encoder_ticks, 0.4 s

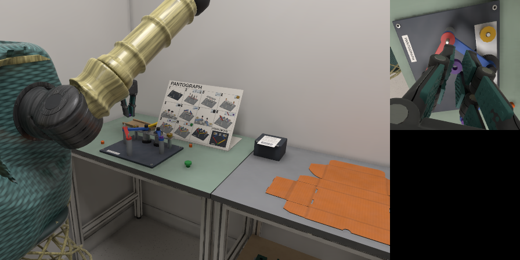R joints 130 19 51 113 -59 -59 14, 627 15 167, -1 -2 -100, 84 -54 0, 13. Torso joints 566. Base. Camera -446 -786 563, 86 37 -34, 41 -91 3
3528,2266,2627,3337,1375,1377,2211,13,566,0,0,2048

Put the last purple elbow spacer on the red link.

3506,2237,2622,3339,1358,1411,2242,0,567,0,0,2048
